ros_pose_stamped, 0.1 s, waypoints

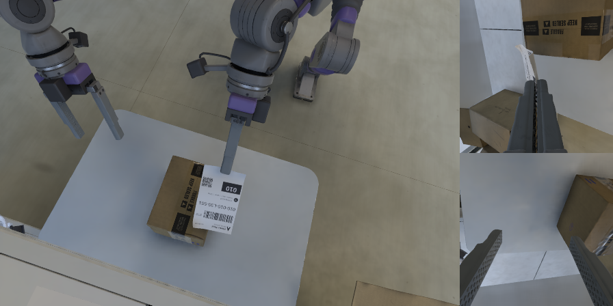R 646 -346 447, 31 33 -89, -16 94 29, 80. L 650 -82 504, 61 4 -79, -79 -5 -61, 1. Camera 834 -64 985, -40 -4 -92, -30 95 9
right_pose: {position: {x: 0.6463, y: -0.3455, z: 0.4467}, orientation: {x: -0.053, y: 0.971, z: 0.161, w: 0.168}}
right_gripper: {position: 0.0799}
left_pose: {position: {x: 0.6497, y: -0.0817, z: 0.5039}, orientation: {x: -0.691, y: 0.648, z: -0.218, w: 0.235}}
left_gripper: {position: 0.0013}

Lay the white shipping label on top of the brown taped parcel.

right_pose: {position: {x: 0.6462, y: -0.3457, z: 0.4467}, orientation: {x: -0.052, y: 0.972, z: 0.156, w: 0.169}}
right_gripper: {position: 0.0800}
left_pose: {position: {x: 0.6699, y: -0.1445, z: 0.5047}, orientation: {x: -0.683, y: 0.645, z: -0.235, w: 0.249}}
left_gripper: {position: 0.0000}
